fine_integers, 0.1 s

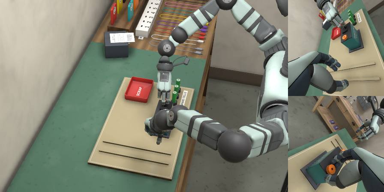R 481 -48 966, 0 0 -100, -13 99 0, 28, tips 13 19 104, 20 60 105, 6 59 105, -8 34 55. L 470 197 1000, 0 0 -100, -57 82 0, 34, tips 13 -16 104, 20 -62 105, 5 -62 105, -8 -34 55. Base. Camera 265 1357 2236, 16 -73 -66, -97 -23 2
48092,-4825,96602,-2070,31336,-67,2755,1282,1925,10411,1968,5980,10525,551,5899,10463,-839,3351,5494,47026,19741,100015,-9468,29946,39,3359,1283,-1597,10416,1961,-6215,10519,538,-6216,10525,-831,-3387,5548,0,0,0

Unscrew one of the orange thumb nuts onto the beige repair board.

48117,-4846,96646,5034,31016,-80,2733,1279,1937,10412,1964,5980,10525,549,5906,10459,-883,3408,5468,47031,19751,100006,-9469,29946,36,3341,1288,-1522,10435,2007,-6252,10537,535,-6236,10531,-907,-3385,5559,-17,-13,0
